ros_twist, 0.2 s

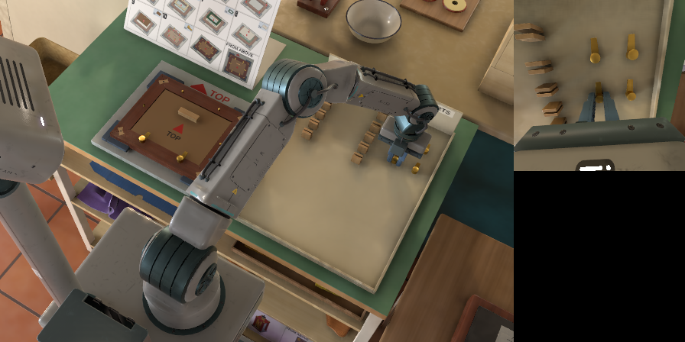R 646 -237 21, 1 0 -100, -1 -100 0, 14. Base. Camera -280 -302 1319, 47 23 -85, 49 -87 4

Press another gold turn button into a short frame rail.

twist: {linear: {x: -0.003, y: 0.009, z: 0.080}, angular: {x: 0.00, y: 0.00, z: 0.00}}
gripper: {position: 0.000}
cmd_vel: {linear: {x: 0.000, y: 0.000}, angular: {z: 0.00}}
